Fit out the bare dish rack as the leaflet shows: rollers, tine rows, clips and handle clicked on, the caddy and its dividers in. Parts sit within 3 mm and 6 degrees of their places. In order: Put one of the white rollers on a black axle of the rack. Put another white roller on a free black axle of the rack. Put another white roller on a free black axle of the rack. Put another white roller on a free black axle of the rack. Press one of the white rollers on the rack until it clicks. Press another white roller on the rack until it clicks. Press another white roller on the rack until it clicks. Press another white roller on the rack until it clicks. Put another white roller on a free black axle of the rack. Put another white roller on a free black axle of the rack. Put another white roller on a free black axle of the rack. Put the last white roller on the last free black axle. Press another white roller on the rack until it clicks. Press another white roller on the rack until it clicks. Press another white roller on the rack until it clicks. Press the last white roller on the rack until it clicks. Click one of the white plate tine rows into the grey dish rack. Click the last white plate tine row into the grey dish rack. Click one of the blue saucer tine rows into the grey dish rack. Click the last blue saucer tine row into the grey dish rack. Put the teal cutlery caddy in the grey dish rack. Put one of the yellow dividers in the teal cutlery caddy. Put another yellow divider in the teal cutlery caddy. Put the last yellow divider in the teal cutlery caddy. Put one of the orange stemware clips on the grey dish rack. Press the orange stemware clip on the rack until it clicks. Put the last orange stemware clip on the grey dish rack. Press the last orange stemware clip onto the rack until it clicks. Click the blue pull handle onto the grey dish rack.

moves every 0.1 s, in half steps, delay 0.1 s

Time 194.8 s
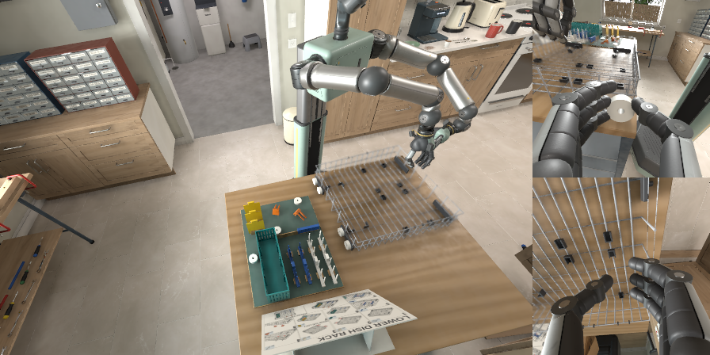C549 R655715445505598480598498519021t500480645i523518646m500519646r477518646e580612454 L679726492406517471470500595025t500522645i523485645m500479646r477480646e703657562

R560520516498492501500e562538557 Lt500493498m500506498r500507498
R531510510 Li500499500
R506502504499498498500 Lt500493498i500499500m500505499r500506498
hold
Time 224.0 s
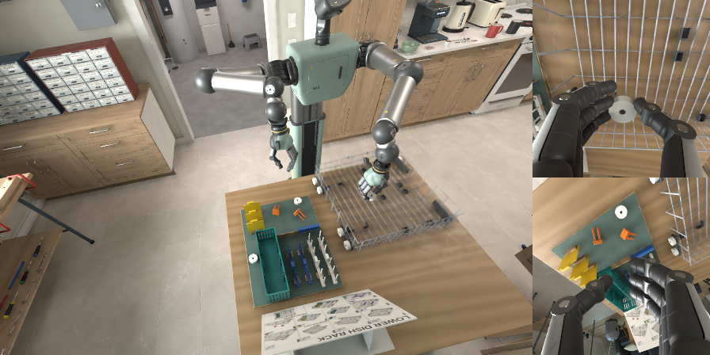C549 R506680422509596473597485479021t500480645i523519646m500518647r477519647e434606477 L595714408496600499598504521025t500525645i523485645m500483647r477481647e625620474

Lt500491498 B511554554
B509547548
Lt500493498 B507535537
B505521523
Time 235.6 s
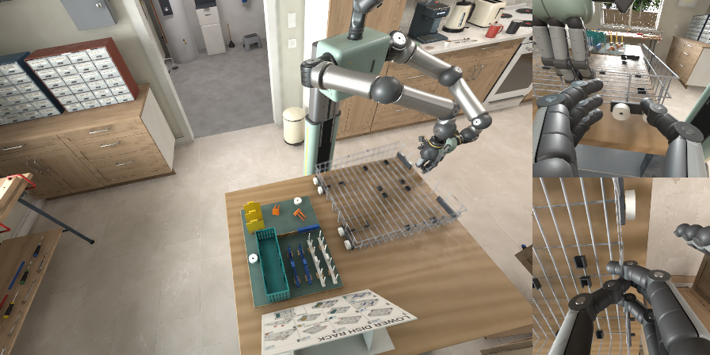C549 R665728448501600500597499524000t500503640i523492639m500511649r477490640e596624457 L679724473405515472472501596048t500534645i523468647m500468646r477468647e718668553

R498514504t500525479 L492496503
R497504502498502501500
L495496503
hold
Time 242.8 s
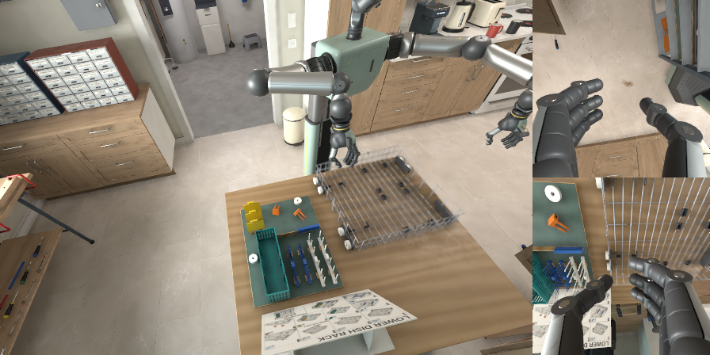C549 R559680420513596475595495530020t500480645i523518647m500518647r477519647e480607460 L754712468505600499402505518048t500534645i523468647m500468646r477468647e718626533

hold
B499498497
B497492488
B494484474
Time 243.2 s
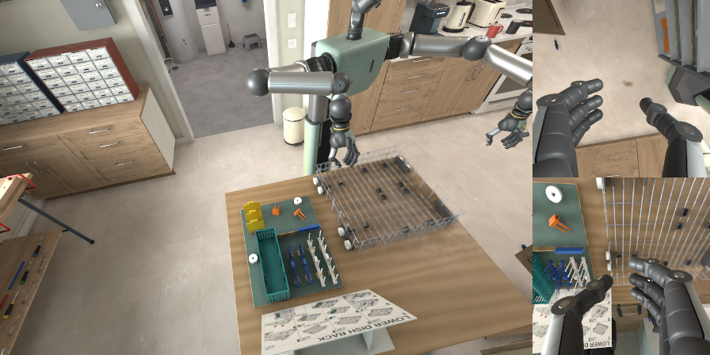C549 R557680420512596474596495529020t500480645i523518647m500518647r477519647e477607462 L752713466505600499402505519048t500534645i523468647m500468646r477468647e716626531

B491476461
B488469449
B486463440
B483458432
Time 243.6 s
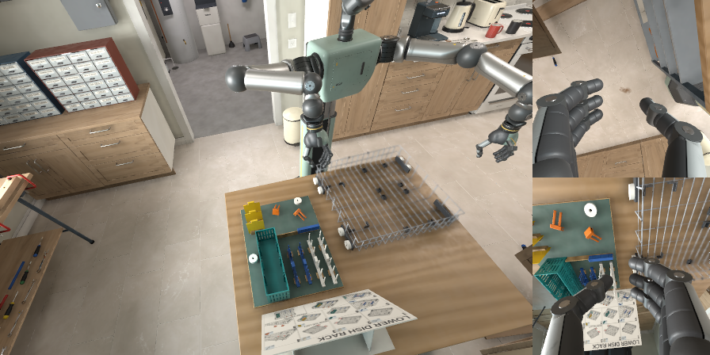C549 R522680424509596473599495515020t500480645i523518647m500518647r477519647e449607477 L721712440505600498406505533048t500534645i523468647m500468646r477468647e696626511

B482455427
B481455425
B481456426
B482458430
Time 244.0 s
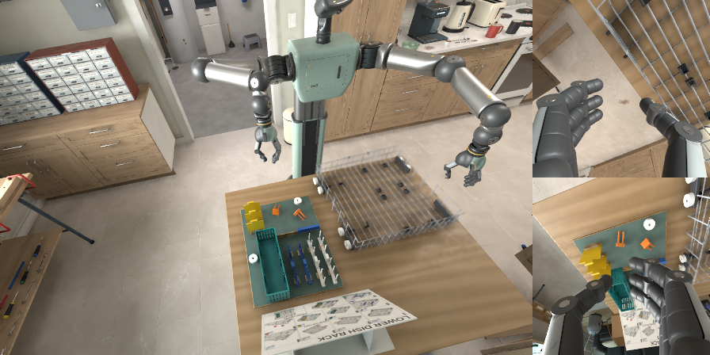C549 R471680440503596471600495492020t500480645i523518647m500518647r477519647e412607508 L669712412504600498416505554048t500534645i523468647m500468646r477468647e661626486

B485462437
B487468446
B490474456
B493481469
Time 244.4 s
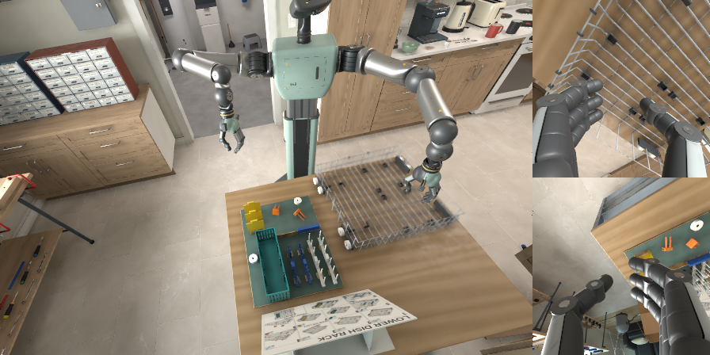C549 R435680460498596471597494476020t500480645i523518647m500518647r477519647e390607535 L626712398504600497426505567048t500534645i523468647m500468646r477468647e630626472

B496489483
B500496492
B506496488
B513490476
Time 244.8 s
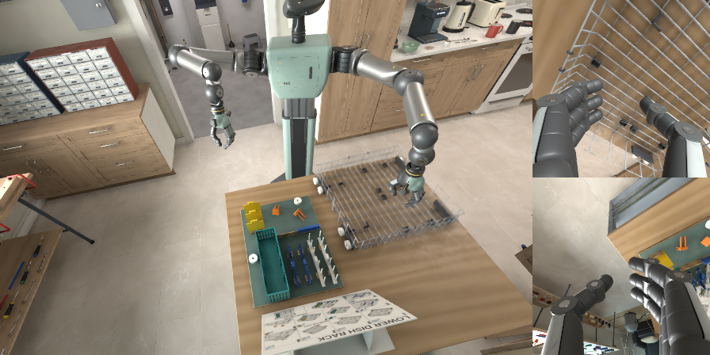C549 R429679464496596471596495472020t500480645i523518647m500518647r477519647e385607542 L617712395504600496429505570048t500534645i523468647m500468646r477468647e622627468

B519483462
B525477449
B529473439
B532470433
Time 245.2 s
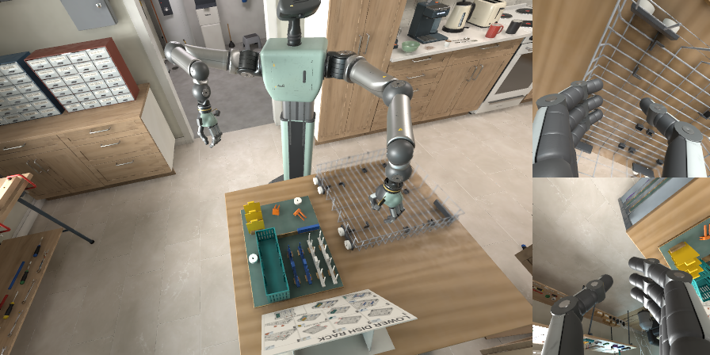C549 R403680471492596472591495458020t500480645i523518647m500518647r477519647e372607554 L579712375503600496440505580048t500534645i523468647m500468646r477468647e596626447

B534468428
B535467426
B534467426
B531469431
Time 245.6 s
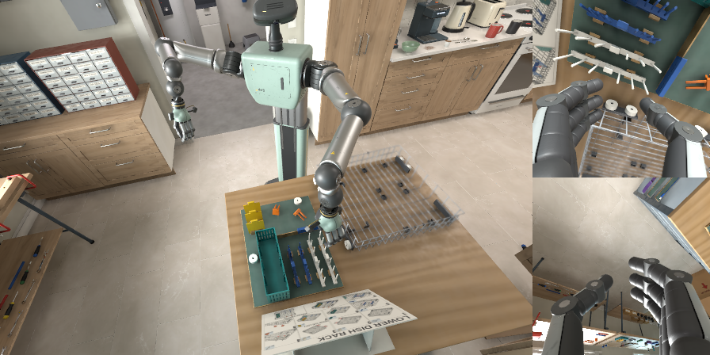C549 R372680485487596474581495441020t500480645i523518647m500518647r477519647e359607571 L526712357502600496456505590048t500534645i523468647m500468646r477468647e563626428

B529473438
B525477448
B520482458
B513488472
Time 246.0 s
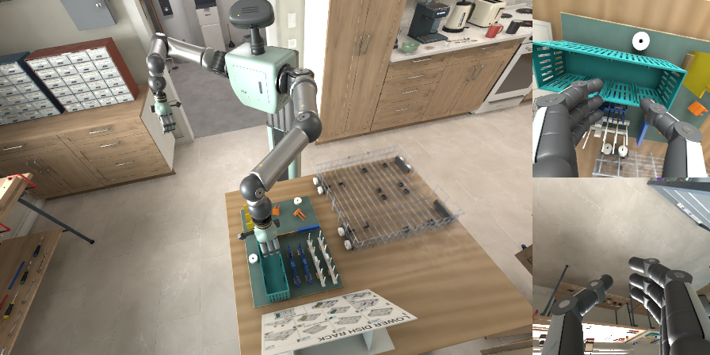C549 R343680506483596477568494427020t500480645i523518647m500518647r477519647e347607595 L470712351502600495474505596048t500534645i523468647m500468646r477468647e515626411

B507494485
hold
hold
hold
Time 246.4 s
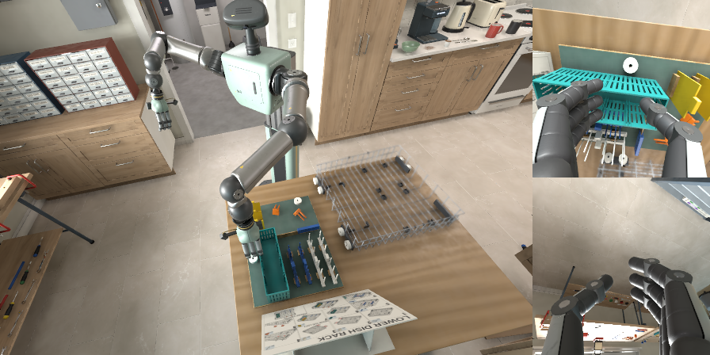C549 R341680509482596477566495425020t500480645i523518647m500518647r477519647e346607598 L464712351501600495477505597048t500534645i523468647m500468646r477468647e509626410

hold
hold
hold
hold
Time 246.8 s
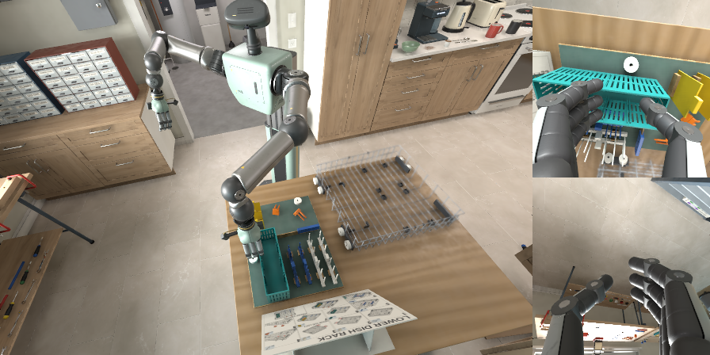C549 R341680509482596478566495425020t500480645i523518647m500518647r477519647e346607598 L464712351501600495477505597048t500534645i523468647m500468646r477468647e509626410

hold
L503502504
L496518503500502500500
L488536502500504500500e476512500
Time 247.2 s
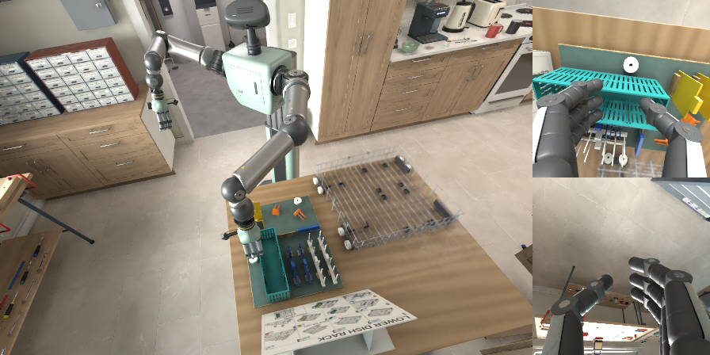C549 R341680509482596477566495425020t500480645i523518647m500518647r477519647e346607598 L464714351501600495477505597048t500534645i523468647m500468646r477468647e508627410

L484546502500504500500e470516501
L486542504
L494526503500502500500
hold
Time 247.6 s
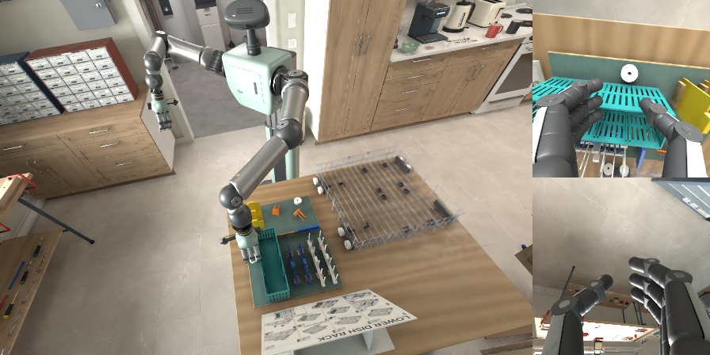C549 R341680509482596478566495425020t500480645i523518647m500518647r477519647e346607598 L460722351501600495479505598048t500534645i523468647m500468646r477468647e504631410

hold
hold
L485504510
L472512516
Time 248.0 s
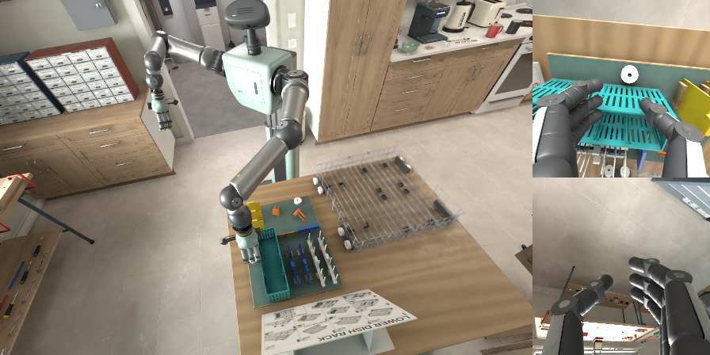C549 R341680509482596477566495425020t500480645i523518647m500518647r477519647e346607598 L459723351501600495480505598048t500534645i523468647m500468646r477468647e503631411

L476530516
L487548510
L497562505
L500564502
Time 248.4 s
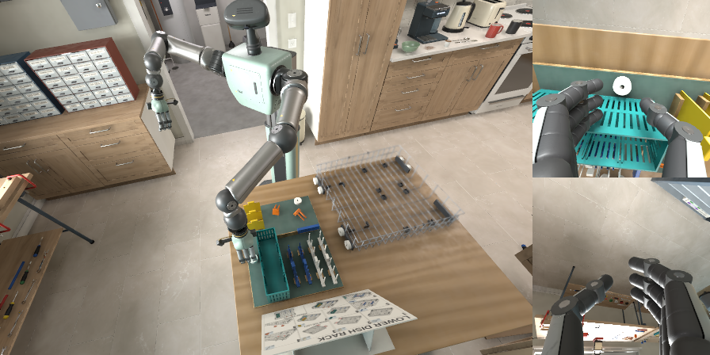C549 R341680509482596478566495425020t500480645i523518647m500518647r477519647e346607598 L455732353501600496480505598048t500534645i523468647m500468646r477468647e498637412

L502562502
L502558502
L503548504
L503534504
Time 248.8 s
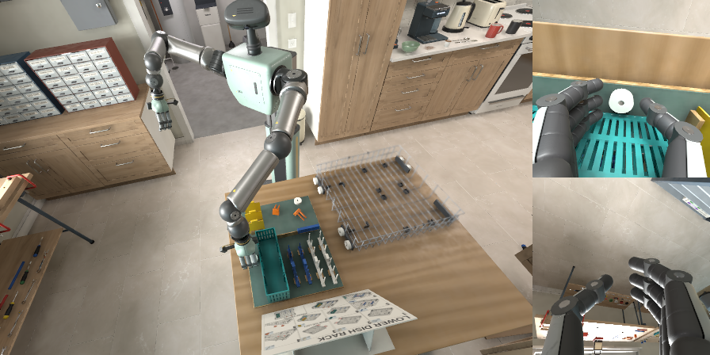C549 R341680509482596478566495425020t500480645i523518647m500518647r477519647e346607598 L455746353501600496480505598048t500534645i523468647m500468646r477468647e494646414

L503516504
hold
hold
L503500504498500500500
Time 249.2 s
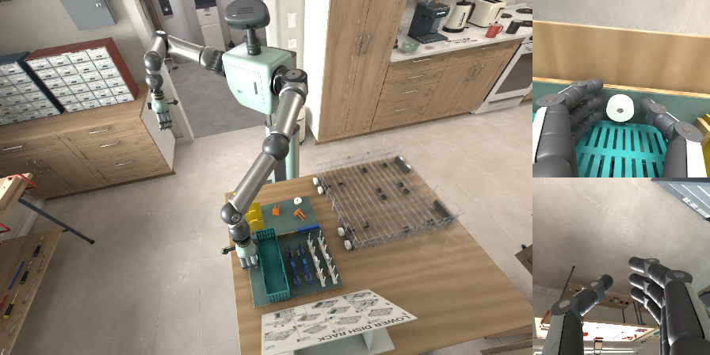C549 R341680509482596477566495425020t500480645i523518647m500518647r477519647e346607598 L455747353501600496480505598048t500534645i523468647m500468646r477468647e493647414

hold
hold
Lt500498500i500502500m500501500r500502500
L502500502t500494500i500505500m500505500r500505500
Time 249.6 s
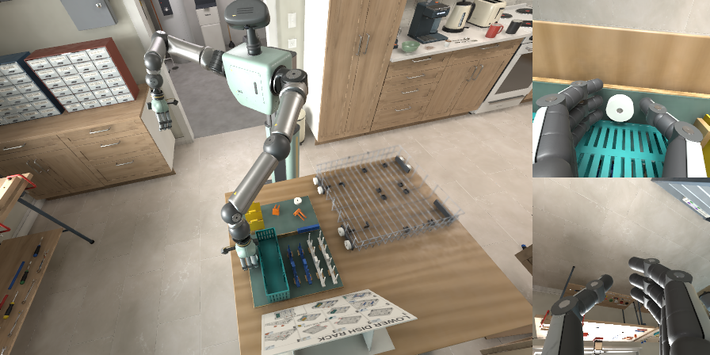C549 R341680509482596477566495425020t500480645i523518647m500518647r477519647e346607598 L455747353501600495480505598048t500533645i523469647m500468646r477468647e494647414

Lt500491500i500509500m500508500r500509500
Lt500488500i500511500m500511500r500511500
L504502501t500494500i500505500m500504500r500505500
Lt500494499i500504500m500504500r500505500
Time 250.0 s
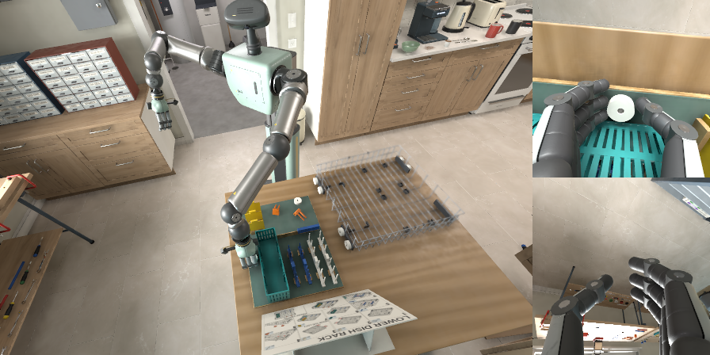C549 R341680509482596477566495425020t500480645i523518647m500518647r477519647e346607598 L455747353501600495480505598032t500526645i523478647m500477646r477478647e493647414

Lt500495499m500501500r500502500
Lt500484495i500507498m500507498r500507498
Lt500474490i500512496m500512497r500512496
L504498501t500473488i500513495m500513496r500515495
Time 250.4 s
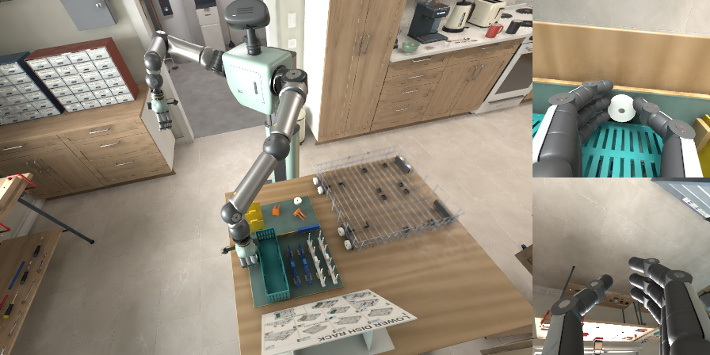C549 R341680509482596477566495425020t500480645i523518647m500518647r477519647e346607598 L455748353501600495480505598025t500521644i523485645m500479646r477479647e493647414

L504480501t500478491i500509497m500514496r500516495
L504458501t500484494i500502500m500513496r500514496
L503432504t500490497i500497502m500509498r500511497e517454489
L503412506t500495499i500493503m500506499r500509498
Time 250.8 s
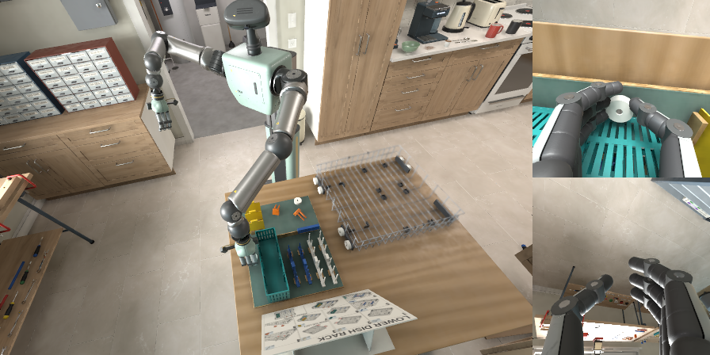C549 R341680509482596478566495425020t500480645i523518647m500518647r477519647e346607598 L455742353501600495480505598023t500519644i523492643m500479646r477477647e496644413

L503398504t500496499m500505499r500508498
L503398504t500497499i500495501m500504499r500507498
L500408502i500497501r500506498
L503428504t500496499m500505499
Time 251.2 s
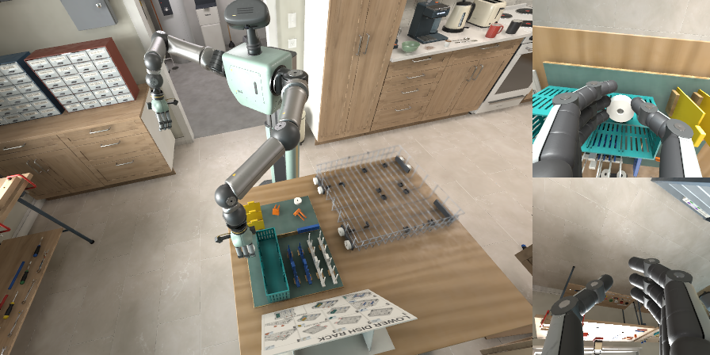C549 R341680509482596478566495425020t500480645i523518647m500518647r477519647e346607598 L455719353501600494480506598025t500522645i523485645m500479647r477478647e502629411

L503460504t500496499m500504499r500508498
L502484502i500499500
L502498502r500507498
Lt500496499r500506498
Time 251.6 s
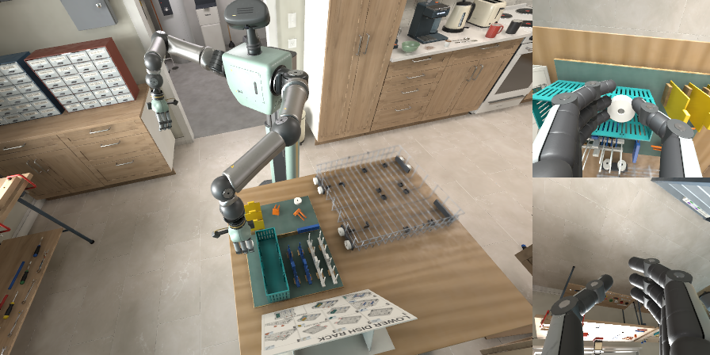C549 R341680509482596478566495425020t500480645i523518647m500518647r477519647e346607598 L455713353501600495480505598025t500523645i523484646m500480646r477479647e502627411

Lm500503499
hold
hold
L501500504t500495498
hold
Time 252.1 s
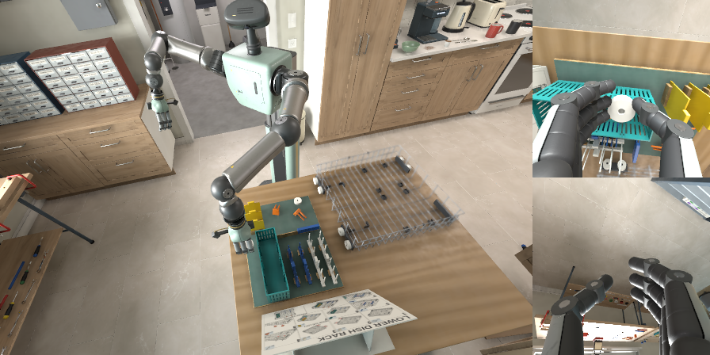C549 R341680509482596478566495425020t500480645i523518647m500518647r477519647e346607598 L455714353501600495480505598025t500523645i523484646m500480646r477479646e502627411

hold
L502498502t500494498
Lt500492498i500501500m500504499r500507498
B498501501
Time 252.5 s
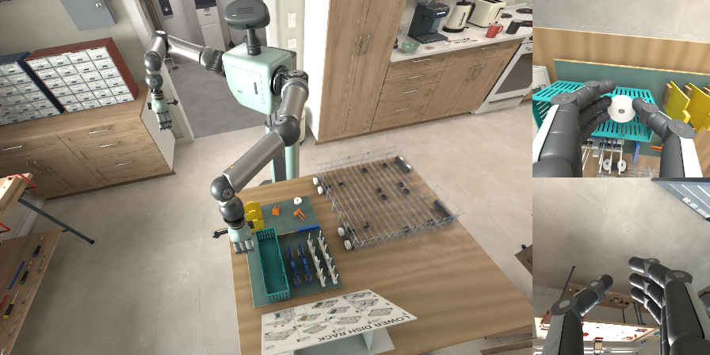C549 R341680509482596478566495425020t500480645i523518647m500518647r477519647e346607598 L455714353501600495480505598025t500523645i523484646m500480646r477479646e502627411

B492506503
B482513507
Lt500493498 B473519511
B465525514
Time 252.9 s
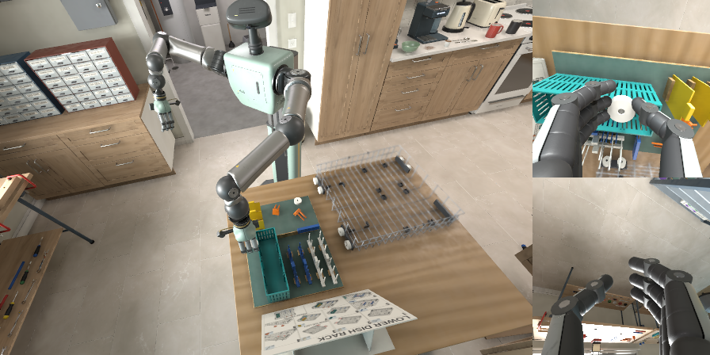C549 R346681509483596477567494426020t500480645i523518647m500518647r477519647e350607598 L462714354502600495478505597025t500522645i523485646m500480646r477479646e508627412

L513496504500498502500t500494498r500506498 B458530517
B452533519
Lm500503499 B448535521
B447537521
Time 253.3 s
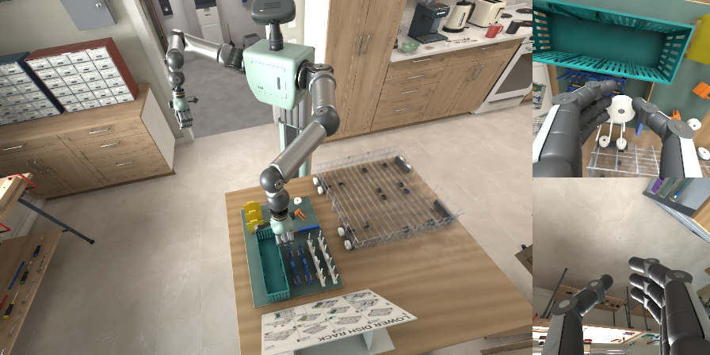C549 R376680508484596476572495431020t500480645i523518647m500518647r477519647e374607598 L502714361501600495472505596025t500523645i523485646m500480646r477479646e544627423

B447537522
B448536521
R500500500 B450534520
B454532518
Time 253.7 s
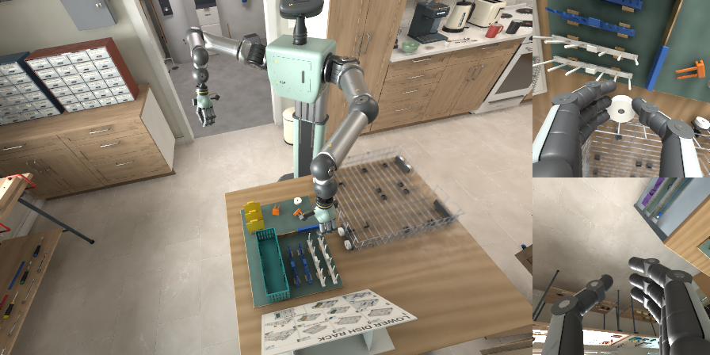C549 R406680510485596475576495435020t500480645i523518647m500518647r477519647e398607598 L540714371501600495466505594025t500523645i523485646m500480646r477479646e578627435

B461528516
B468523513
B477516510
B486510506
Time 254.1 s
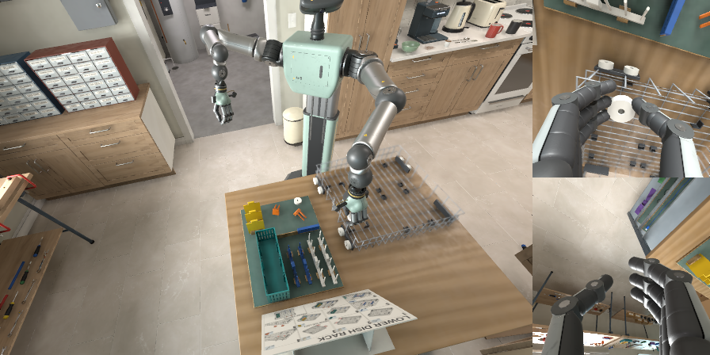C549 R425679512486596475579495438020t500480645i523518647m500518647r477519647e412607599 L565714379501600495462505592025t500523645i523485646m500480646r477479646e599627444

B494505503
B496506503
B492514506
B486525509
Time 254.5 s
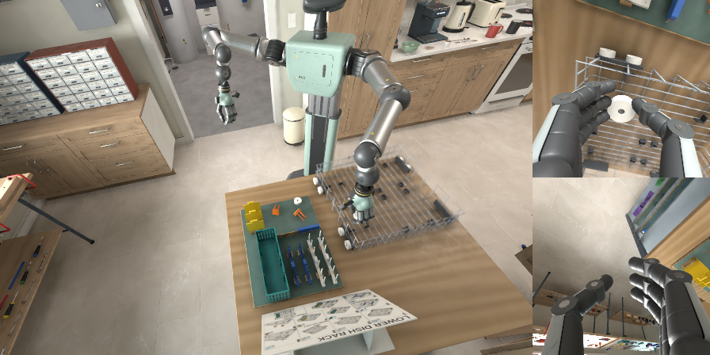C549 R427681510487596475579494439020t500480645i523518647m500518647r477519647e417607599 L569714379503600495461505592025t500523645i523485646m500480646r477479646e606627445

B481535512
B476543516
B472549519
L502500502 B470553520
